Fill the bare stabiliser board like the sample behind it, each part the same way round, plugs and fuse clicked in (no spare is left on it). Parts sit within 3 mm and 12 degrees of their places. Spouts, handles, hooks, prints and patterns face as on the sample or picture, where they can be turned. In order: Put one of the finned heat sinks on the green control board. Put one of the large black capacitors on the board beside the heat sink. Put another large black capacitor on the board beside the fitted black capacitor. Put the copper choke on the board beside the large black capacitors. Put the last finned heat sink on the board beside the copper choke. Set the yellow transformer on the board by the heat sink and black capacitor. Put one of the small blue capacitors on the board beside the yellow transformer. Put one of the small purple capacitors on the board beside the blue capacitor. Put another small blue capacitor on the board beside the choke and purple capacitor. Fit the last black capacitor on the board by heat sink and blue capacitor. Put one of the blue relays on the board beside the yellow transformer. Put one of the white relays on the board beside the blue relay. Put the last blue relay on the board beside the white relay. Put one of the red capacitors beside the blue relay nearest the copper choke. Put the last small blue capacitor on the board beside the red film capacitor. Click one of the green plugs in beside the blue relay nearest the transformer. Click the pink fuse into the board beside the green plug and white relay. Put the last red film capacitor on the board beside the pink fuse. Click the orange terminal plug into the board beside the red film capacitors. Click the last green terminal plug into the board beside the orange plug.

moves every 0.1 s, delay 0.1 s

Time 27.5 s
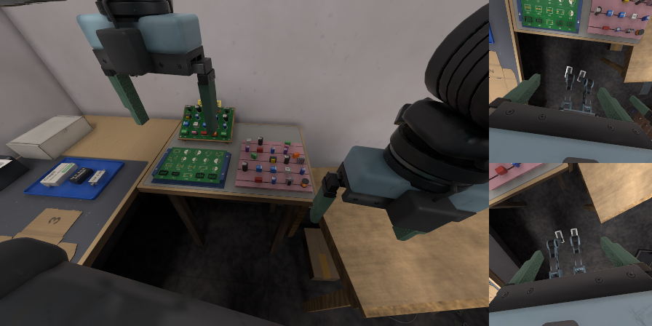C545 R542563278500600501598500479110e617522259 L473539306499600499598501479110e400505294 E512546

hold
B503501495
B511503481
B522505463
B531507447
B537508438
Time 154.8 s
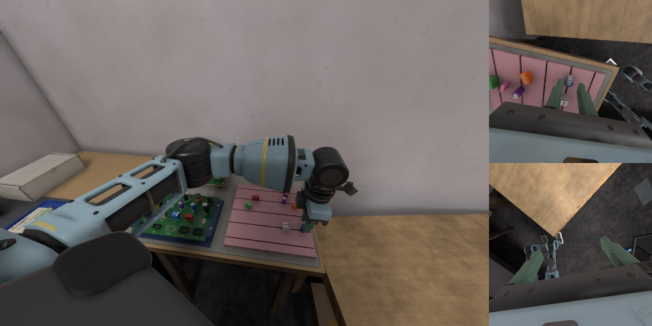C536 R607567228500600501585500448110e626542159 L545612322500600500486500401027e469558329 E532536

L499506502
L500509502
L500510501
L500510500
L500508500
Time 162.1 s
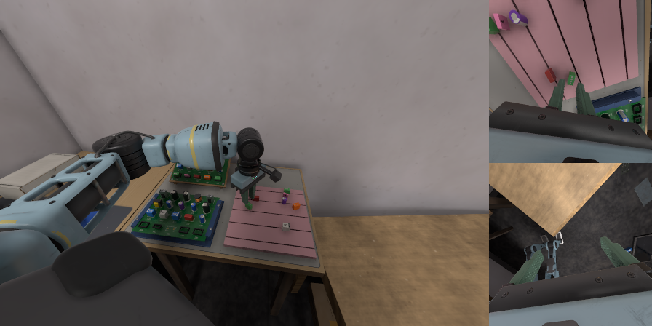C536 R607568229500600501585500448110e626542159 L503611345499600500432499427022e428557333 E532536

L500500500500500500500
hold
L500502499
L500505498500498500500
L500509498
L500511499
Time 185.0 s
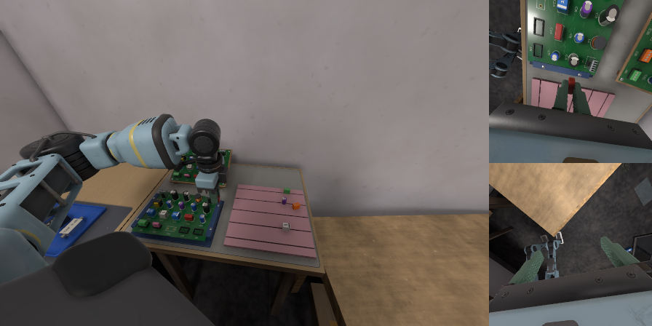C536 R607568229500600501585500448110e626542159 L475602336500600500514500599011e401553325 E532536

L454500478
L454500478
L455500479
L462500482
L470503486
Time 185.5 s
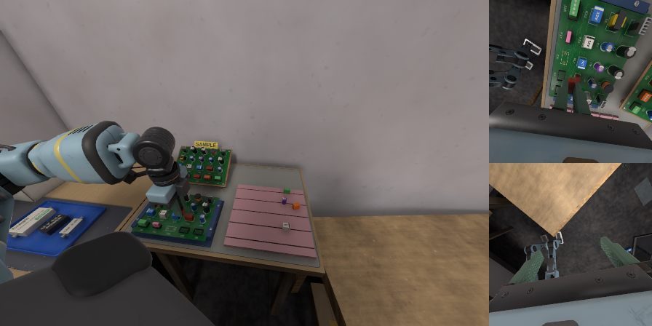C536 R607568229500600501585500448110e626542159 L449602323501600499514501599011e375549303 E532536

L482511492
L491519496
L498522499
L500519500
L500511501
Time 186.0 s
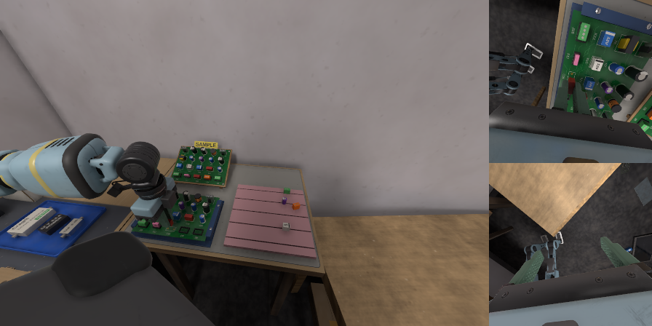C536 R607568229500600501585500448110e626542159 L444610320500600499514501599011e371548298 E532536

hold
L500500500
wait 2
L500501500
L499503500
L499504500
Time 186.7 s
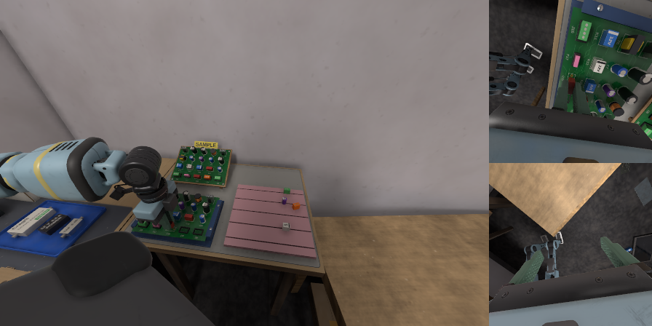C536 R607568229500600501585500448110e626542159 L444612321500600499513501599011e371549298 E532536

L499504500
L500504500
L500505500
L500505500
L500504500
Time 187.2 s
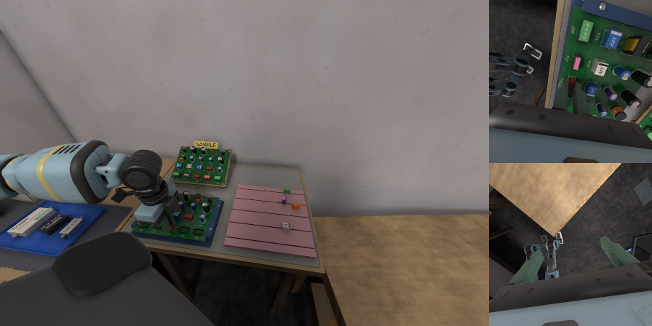C536 R607568229500600501585500448110e626542159 L444614321500600499513501599011e371549298 E532536

hold
L500501500
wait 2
L500501500500500500510
L500501500500500500507
hold
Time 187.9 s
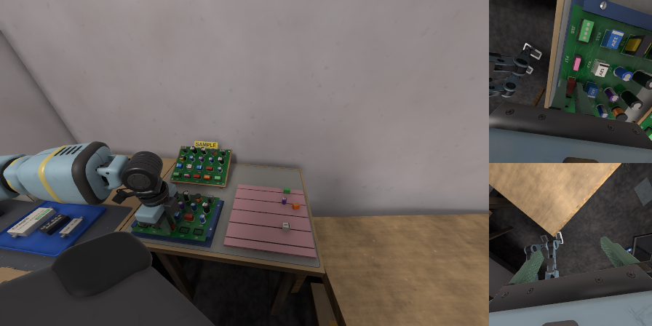C536 R607568229500600501585500448110e626542159 L444615321500600499513501599021e371549298 E532536

hold
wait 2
L500489500
L501478500500501500500
L506473501500504500500
L513476503500509500506
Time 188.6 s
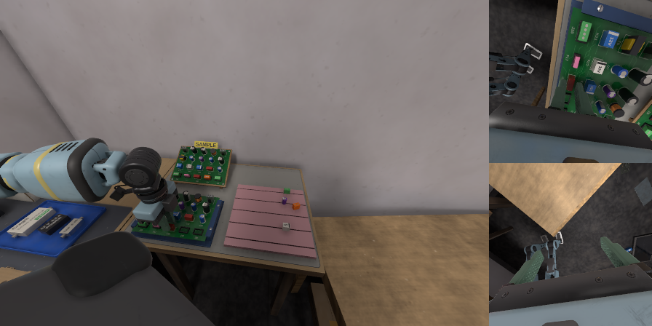C536 R607568229500600501585500448110e626542159 L444610321500600499514501599018e371548298 E532536

L526486506500519500500
L539495509500529500500
L549500511500536500500e542509543
L553501511500540500500
L553499511500541500500
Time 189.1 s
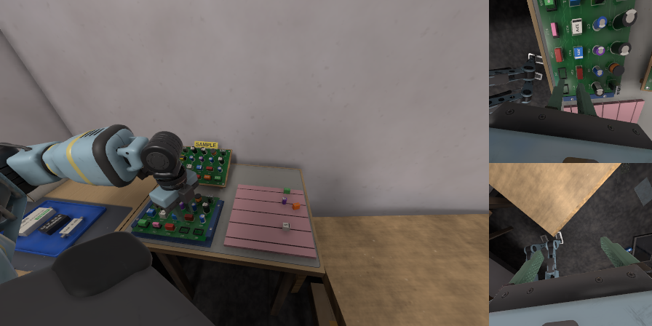C536 R607568229500600501585500448110e626542159 L459604324500600499552501585024e384552312 E532536

L553500511500541500500
L553500512501540500500
L553500511501540500500e554501523
L553500511500541500500
L553500511500541499500
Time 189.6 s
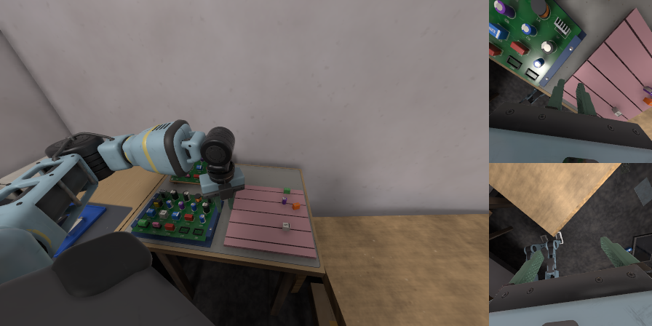C536 R607567228500600501585500448110e626542159 L487604331499600499596501526024e412555329 E532536

L553500511500541499500
L553500512501541499500
L553501512501541500500
L552501511500541500500e552497499
L552501511500541500500e551494496
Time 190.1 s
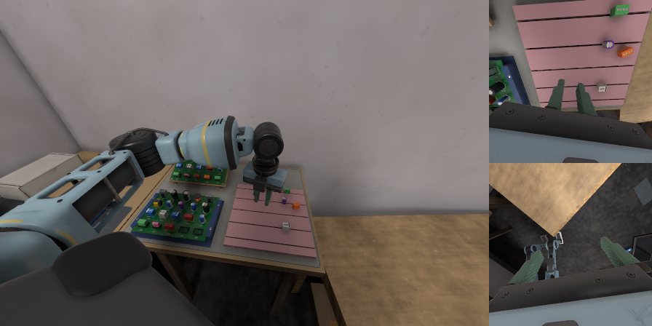C536 R607567228500600501585500448110e626542159 L516603337499600500588501452024e440555334 E532536

L551502511500540499500
L546510510500536499500
L539516509501531499500
L525519507501521500500
L513516504500511500500
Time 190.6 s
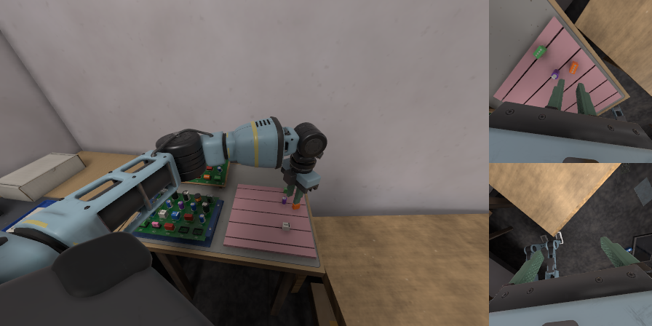C536 R607567228500600501585500448110e626542159 L541607343500600499538500407024e466555330 E532536

L504509502
hold
hold
hold
L500504501
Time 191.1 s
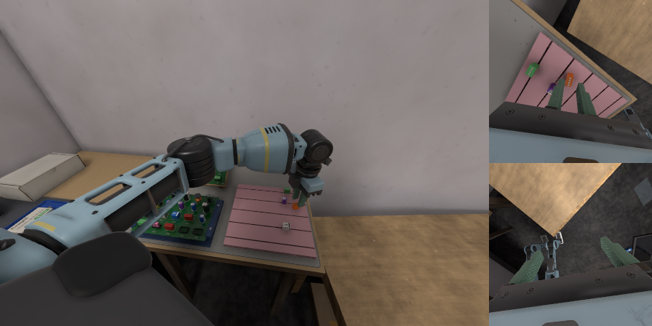C536 R607567228500600501585500448110e626542159 L545611344499600500528500404024e470557328 E532536

L500508502
L500511502
L500511501
L500509500
L500507500
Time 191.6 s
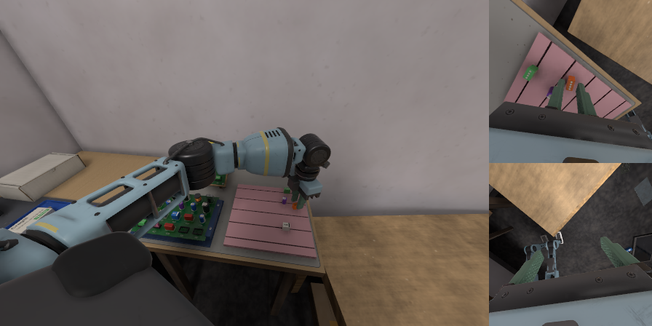C536 R607567228500600501585500448110e626542159 L545615344499600499529500404024e470559328 E532536

L500504500
L500502500
hold
L500500500500500500483
L500500500
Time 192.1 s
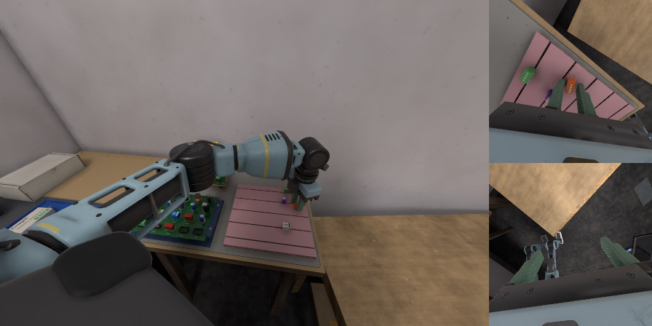C536 R607567228500600501585500448110e626542159 L545617344500600500529500404024e470560328 E532536

hold
hold
hold
hold
L499489500
L497477499e495486503
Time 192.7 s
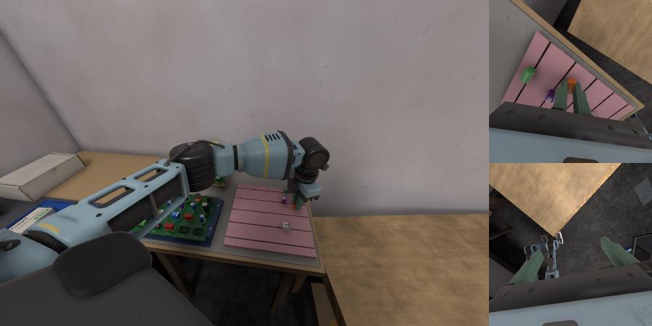C536 R607567228500600501585500448110e626542159 L545617344499600500529500404012e470560328 E532536

L489467497500502499500e486481507
L478466494500503500500
L465476491500505500500
L455490488500506500500
L450497487499507500500
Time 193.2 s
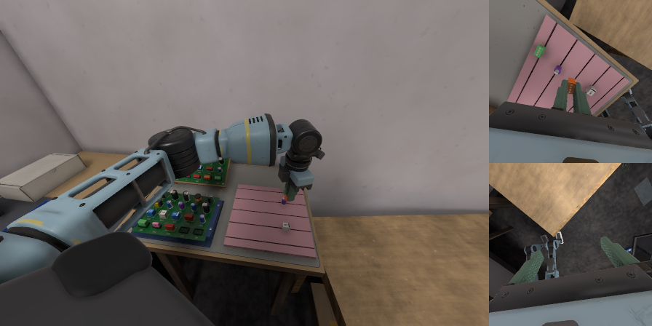C536 R607568229500600501585500448110e626542159 L534603341500600500523500403012e460554332 E532536

L448500487499507500500
L448500486500507501500e448499502
L448500486500507501500e449496499
L448500486499507500500
L447501486499507500500
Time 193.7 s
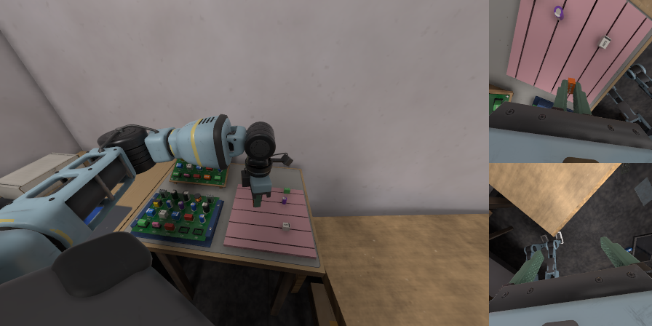C536 R607567228500600501585500448110e626542159 L506602333500600500511500401012e432553334 E532536

L447500486499507501500
L448500486500507501500
L448500486500507501500
L448501486499507500500
L447501487499507500500
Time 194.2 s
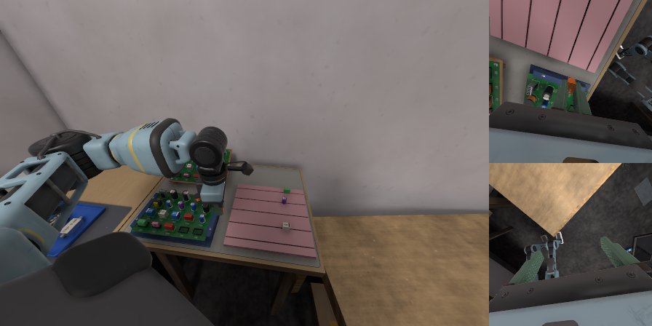C536 R607567228500600501585501448110e626542159 L475602325500600499496499400012e398553323 E532536

L449500487500507501500
L457500488500506501500
L467502491500504501500
L480509495500503501500
L490517498
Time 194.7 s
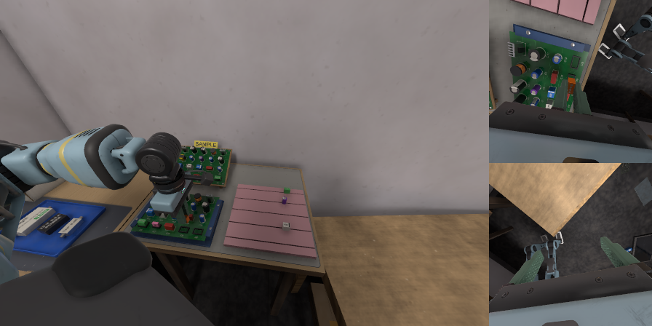C536 R607567228500600501585500448110e626542159 L455604319500600499487499401012e379550308 E532536

L497519500
L499515501
L500509500
hold
hold
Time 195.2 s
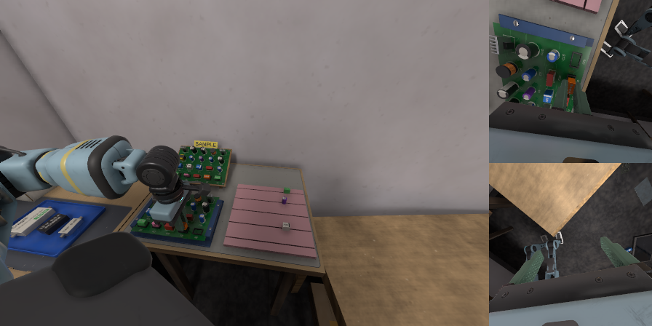C536 R607567228500600501585500448110e626542159 L454610319500600499486499401012e379552308 E532536

hold
L500501501
L499503501
L499504500
L499504500
L500505500
L500505500
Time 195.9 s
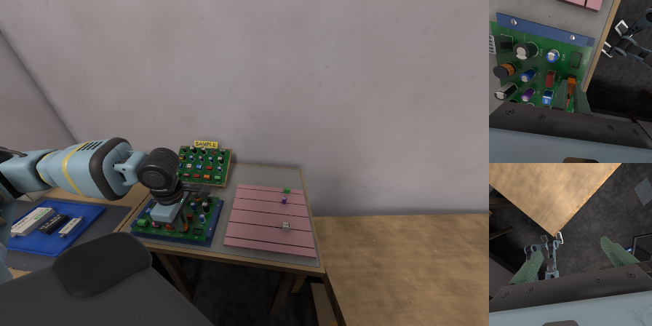C536 R607567228500600501585500448110e626542159 L454612319500600499486499401012e379552307 E532536

L500505500
L500507500
L500508500
L500510500
hold
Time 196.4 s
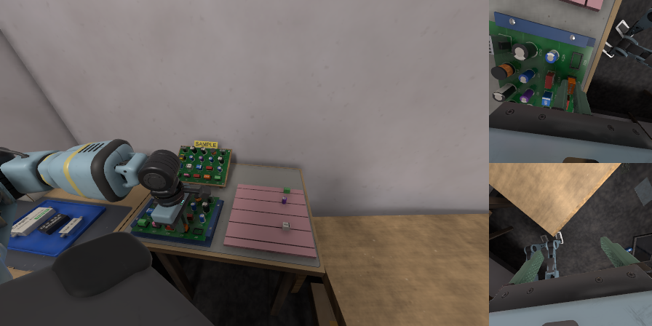C536 R607567228500600501585500448110e626542159 L454613319500600500486500401012e379552308 E532536

hold
L500510500
L500511500
L500512500
hold
hold
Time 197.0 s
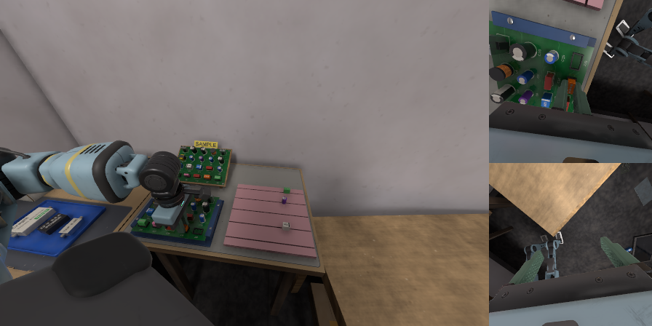C536 R607567228500600501585500448110e626542159 L454614319500600500487500401012e379552308 E532536

L500504500
L500500500
L500499500
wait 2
L500499500500500500510
L500499500500500500507
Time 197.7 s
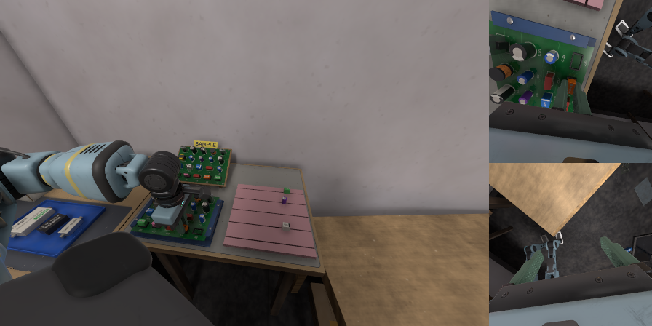C536 R607567228500600501585500448110e626542159 L454614319500600499487499401012e379552307 E532536

hold
hold
L500495500
L500485500
L504478502
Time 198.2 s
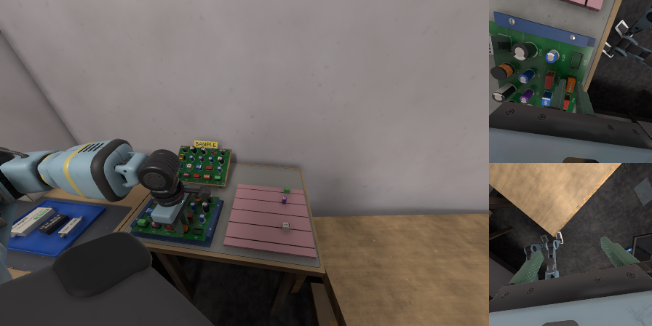C536 R607567228500600501585500448110e626542159 L454612319500600499487499401019e379552307 E532536

R500500500 L511477505e510493511
L523483511500500500505e520498520
L536491518e535502530
L545499521
L549500524
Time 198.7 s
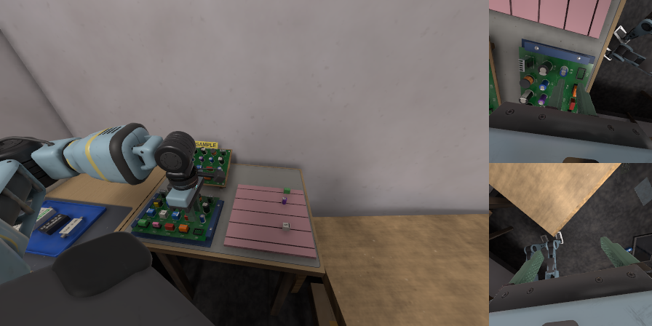C536 R607567229500600501585500448110e626542159 L466604325500600499486499401024e387551316 E532536

L550500524500501499500
L550501524
L550501524
L550500524e550500516
L550500525e549499512
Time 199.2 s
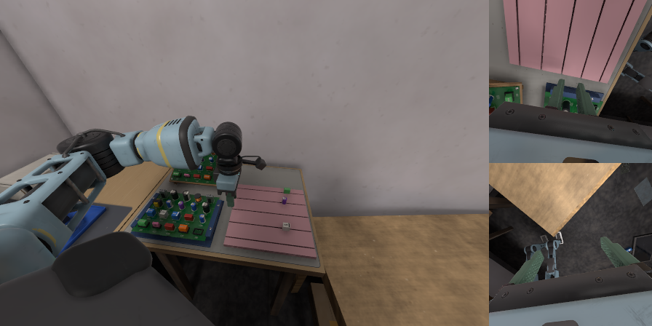C536 R607567228500600501585500448110e626542159 L492604338500600499486499401024e414554330 E532536

L549500525e552498509
L549500524501501500500
L549501524
L549501525
L549502525
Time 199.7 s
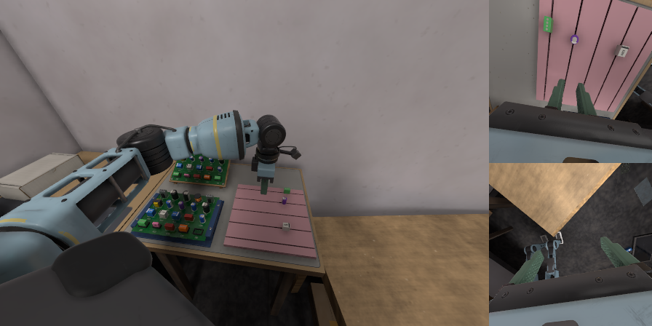C536 R607567229500600501585500448110e626542159 L519604352499600499485499401024e442554334 E532536

L546506523
L540513520500501500500
L530518516
L517518510
L507513506
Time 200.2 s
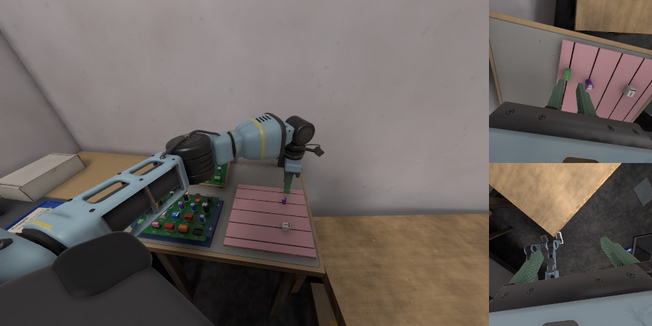C536 R607567229500600501585500448110e626542159 L540609362499600499484499401024e470555328 E532536

hold
hold
hold
L500503500501499500500
L500507501501498500500
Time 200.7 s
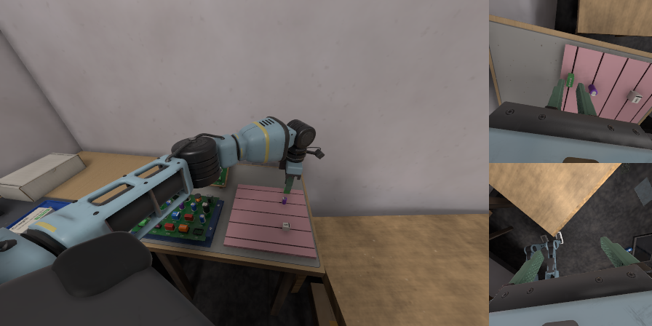C536 R607567229500600501585500448110e626542159 L541611363500600500484500401024e473556327 E532536

L500510501
L501511500
L501510499
L500507500
L500504500
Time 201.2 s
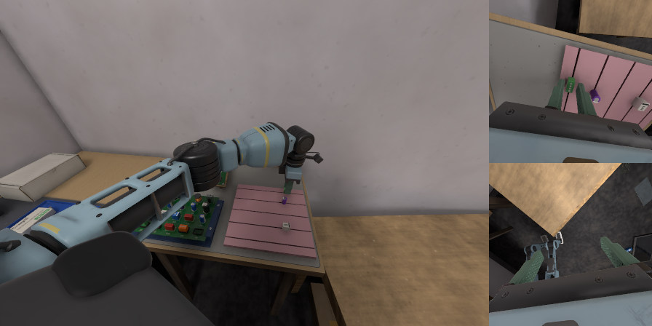C536 R607567229500600501585500448110e626542159 L541616363500600500486500401024e474559326 E532536

L500502500
hold
L500500500500500499482
hold
hold
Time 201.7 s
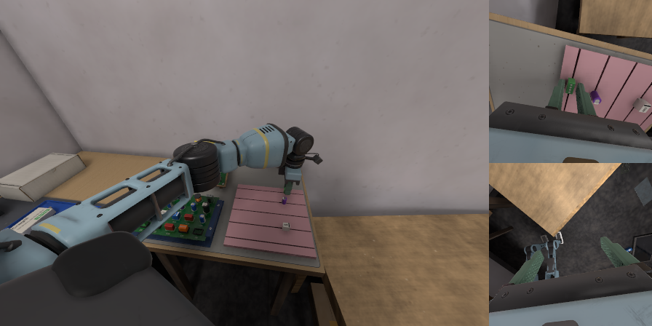C536 R607567229500600501585500448110e626542159 L541617363500600501486501401016e473559327 E532536

hold
hold
hold
L499489500e499491502
L497476499
L491466495
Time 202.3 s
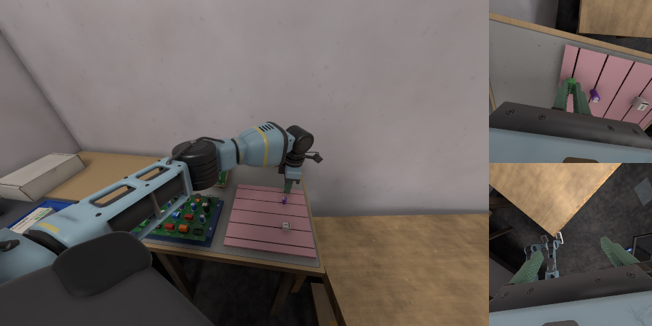C536 R607567229500600501585500448110e626542159 L541614363501600501486501401012e473558327 E532536

L482468489
L471477484
L462490479e451497513
L457498476
L456499474
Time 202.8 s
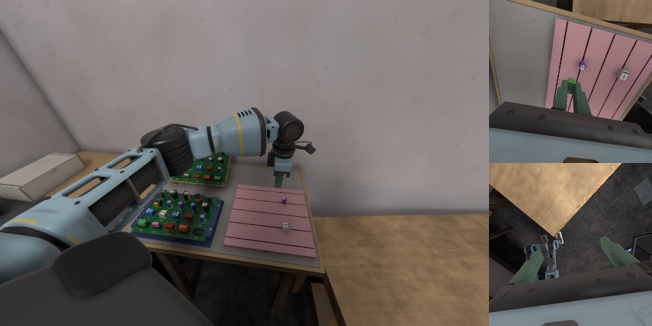C536 R607567228500600501585500448110e626542159 L527602355501600501486501401012e456553333 E532536

L457500474
L457500474
L456501475e455499497
L456501475499499500500
L456500475
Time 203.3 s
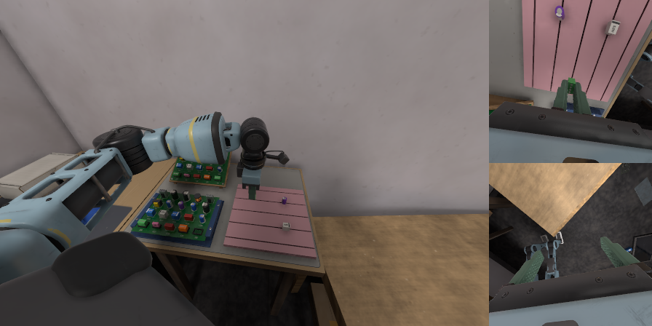C536 R607567229500600501585500448110e626542159 L503602341500600501486501401012e430554333 E532536

L456500474
L457500474
L456501474
L456501475
L458500476
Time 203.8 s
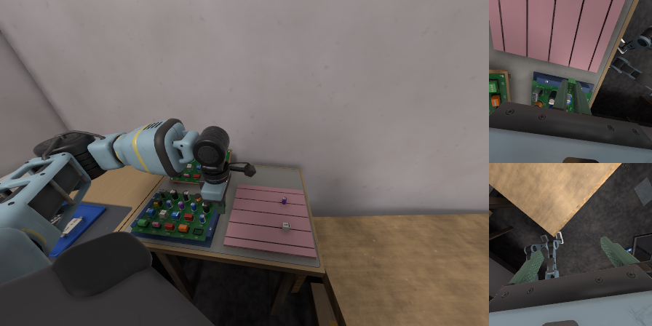C536 R607567229500600501585500448110e626542159 L480602327501600500486500401012e405554327 E532536

L464501479
L472503483
L483509490
L492516496e493499494
L497518499
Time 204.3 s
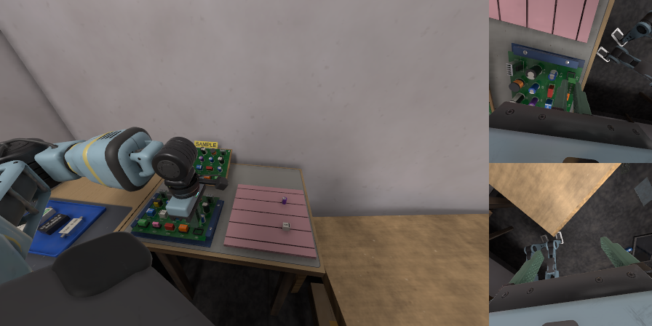C536 R607567229500600501585500448110e626542159 L465605318501600499486499401012e389553317 E532536

L499515500
L500510500
hold
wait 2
L500501500
L499503501
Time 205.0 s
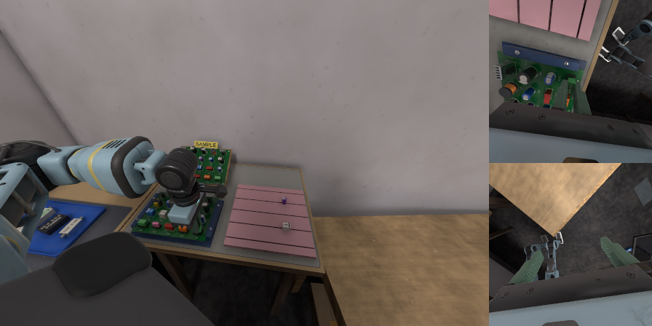C536 R607567229500600501585500448110e626542159 L465611318501600499487499401012e388554316 E532536

L499505501
L500505500
L500505500
L500506500
L500507500
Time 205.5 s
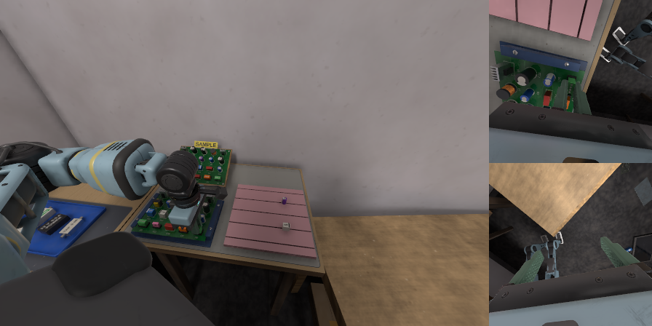C536 R607567229500600501585500448110e626542159 L465612318501600499487499401012e388554316 E532536

L500509500
L500511500
L500512500
L500512500
hold
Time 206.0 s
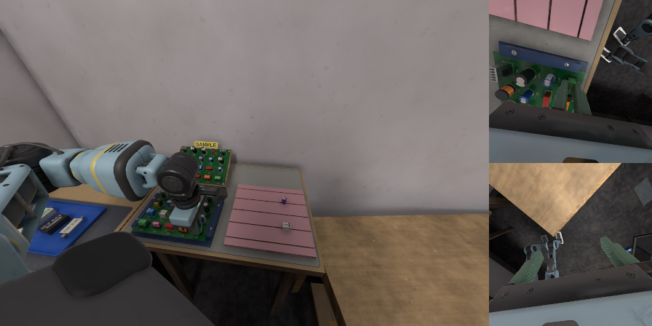C536 R607567229500600501585500448110e626542159 L465614318501600500487500401012e388555316 E532536

hold
L500504500
L500500500
L500499500
hold
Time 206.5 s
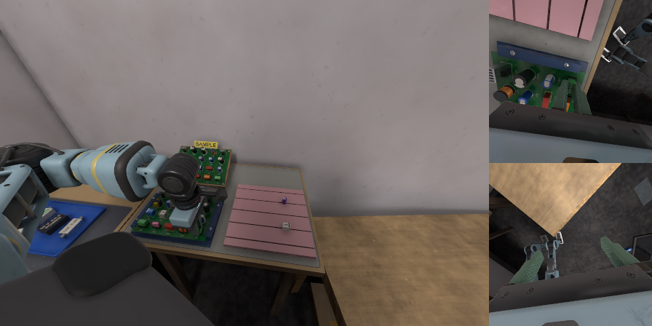C536 R607567228500600501585500448110e626542159 L465614318501600499487499401012e388555316 E532536

hold
L500499500500500500510
L500499500500500500507
hold
hold
L500496500
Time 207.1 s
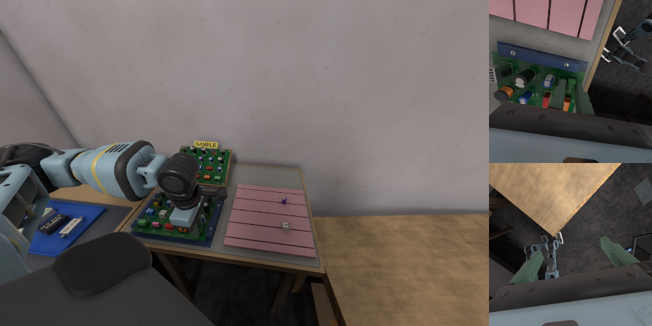C536 R607567229500600501585500448110e626542159 L465614318501600499487499401019e388555316 E532536

L500489500
L503479501
L507469504
L514462508500500500540
L523458512499500500540
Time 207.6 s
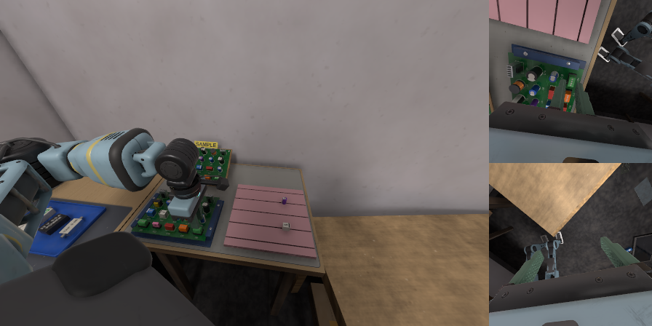C536 R607567229500600501585500448110e626542159 L467603319501600499487499401019e389553317 E532536

L529462515499500500534e531487520
L531468517
L531477517
L531489517
L530497517
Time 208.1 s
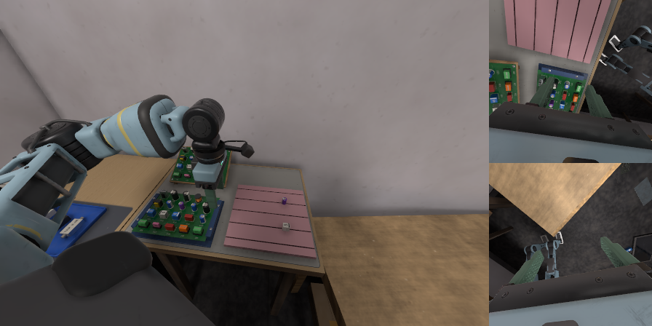C536 R607568229500600501585500448110e626542159 L482587328500600499486499401060e405548327 E532536

L527500515
L520501511
L511501507
L504500503
hold
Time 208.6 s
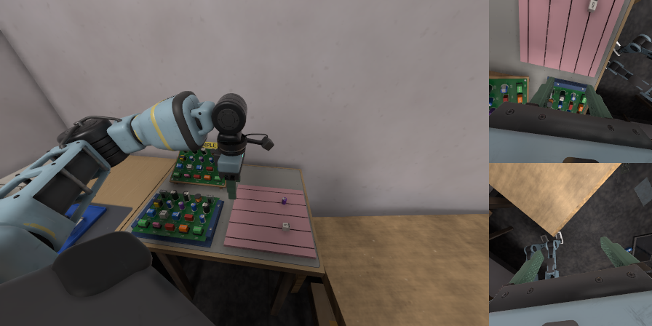C536 R607568229500600501585500448110e626542159 L493587334500600499487499401060e417548331 E532536

hold
hold
hold
hold
hold
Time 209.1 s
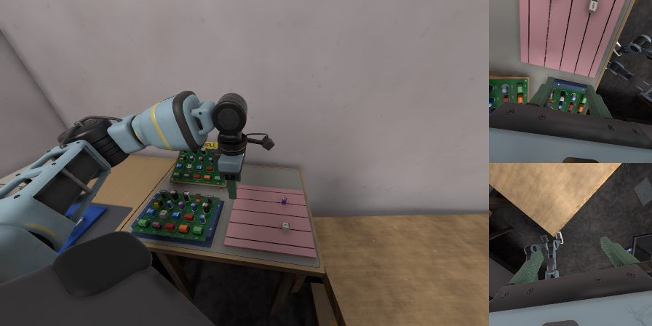C536 R607568229500600501585500448110e626542159 L493586334500600499486499401060e418548331 E532536

hold
hold
hold
hold
hold
